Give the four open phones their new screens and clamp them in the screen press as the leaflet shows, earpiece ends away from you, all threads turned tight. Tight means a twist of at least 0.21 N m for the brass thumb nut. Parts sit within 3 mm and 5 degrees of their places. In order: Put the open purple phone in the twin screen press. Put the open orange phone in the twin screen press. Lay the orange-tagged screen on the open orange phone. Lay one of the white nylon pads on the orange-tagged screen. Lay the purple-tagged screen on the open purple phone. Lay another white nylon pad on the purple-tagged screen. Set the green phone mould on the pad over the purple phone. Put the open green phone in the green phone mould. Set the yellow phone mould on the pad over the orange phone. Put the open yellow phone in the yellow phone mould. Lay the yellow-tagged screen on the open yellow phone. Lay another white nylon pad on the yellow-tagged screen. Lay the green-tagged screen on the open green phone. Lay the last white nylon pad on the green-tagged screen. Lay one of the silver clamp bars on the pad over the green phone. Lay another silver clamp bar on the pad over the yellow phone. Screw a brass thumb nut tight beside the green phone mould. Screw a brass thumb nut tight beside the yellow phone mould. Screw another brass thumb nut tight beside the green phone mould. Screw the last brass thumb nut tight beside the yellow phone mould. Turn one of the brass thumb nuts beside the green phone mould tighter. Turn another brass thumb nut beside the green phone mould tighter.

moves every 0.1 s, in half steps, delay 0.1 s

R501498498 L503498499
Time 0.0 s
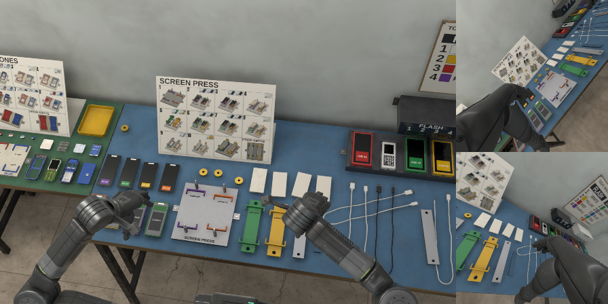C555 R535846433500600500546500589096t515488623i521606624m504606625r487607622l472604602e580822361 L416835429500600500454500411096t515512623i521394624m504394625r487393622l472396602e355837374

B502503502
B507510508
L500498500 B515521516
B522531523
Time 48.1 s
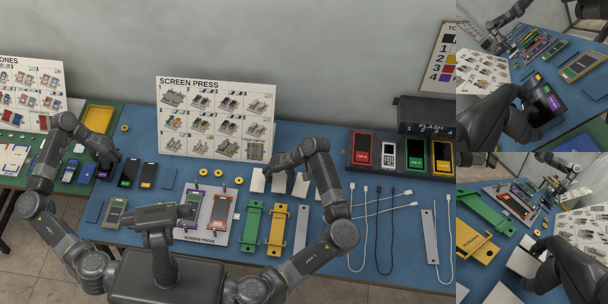C555 R520900500497600500401497513047t516515625i524577625m506577625r490541563l479539557e560865426 L368893518502600500402502518052t515488625i523421625m506421626r490459563l478461557e326863454

L604482442503500499500e492498491
L605498438e497506497
L607498439501500498500e503504503
L607498439503500499500
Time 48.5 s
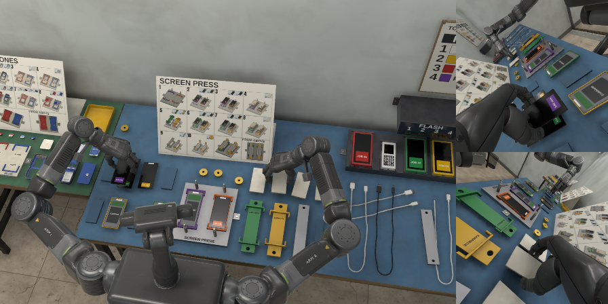C555 R520900499497600500401497513047t516515625i524577625m506577625r490541563l479539557e560865426 L387889508502600501402501518052t515488625i523421625m506421626r490459563l478461557e325862453

L607498439
L605498438503500499500
L607498439
L606498441503500497500e536502532
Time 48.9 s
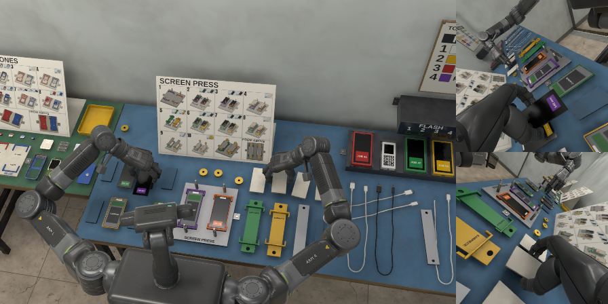C555 R520900499497600500401497513047t516515625i524577625m506577625r490541563l479539557e560865426 L407889497502600502402501518052t515488625i523421625m506421626r490459563l478461557e327863455

L607498439e543498536
L604498440503502499500e548498540
L605502438503502499500e558500543
L597518444
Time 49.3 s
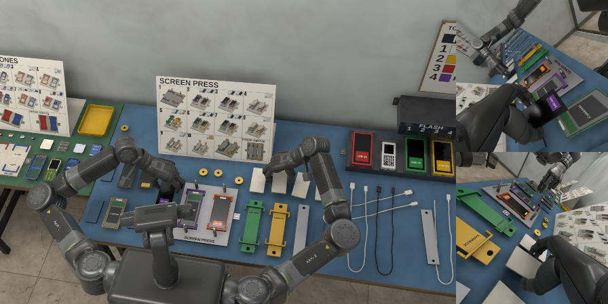C555 R520901499497600500401497513047t516515625i524577625m506577625r490541563l479539557e560865426 L427889486502600504402502518052t515488625i523421625m506421626r490459563l478461557e335863462

L584536451
L552552468
L524554482
L504534495
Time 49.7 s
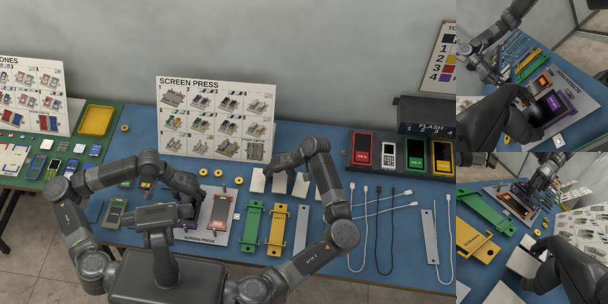C555 R520901499497600500401497513047t516515625i524577625m506577625r490541563l479539557e560865426 L444895477502600504402501519052t515488625i523421625m506421626r490459563l478461557e345866468

hold
L498500499
hold
hold
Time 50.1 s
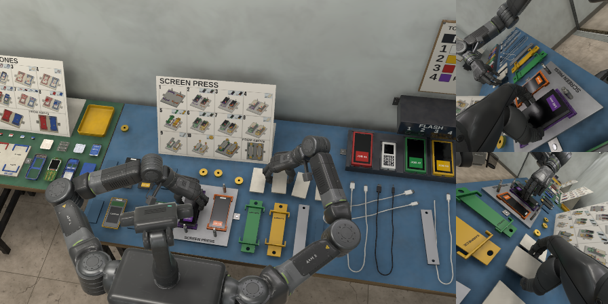C555 R520900499497600500401497513047t516515625i524577625m506577625r490541563l479539557e560865426 L444900476503600504402502519052t515488625i523421625m506421626r490459563l478461557e345868468

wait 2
L496498499
hold
L496498499
hold
